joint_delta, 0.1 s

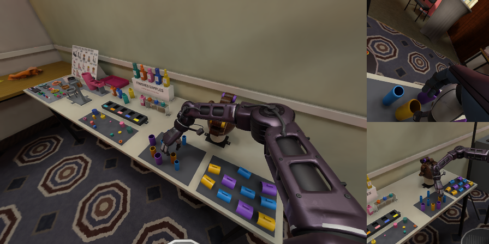R joints 91 16 -110 72 -44 60 99, 482 43 855, -1 0 -100, -49 87 0, 31, tips 13 17 104, 20 61 105, 5 61 106, -8 34 55, -18 33 50. Torso joints 609. Base. Head 0 42. Camera 136 -1 1337, 74 -1 -67, -1 -100 0

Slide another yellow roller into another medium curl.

R495500499500496495495500t500500500i500500500m500500500r500500500l500500500 B500500500
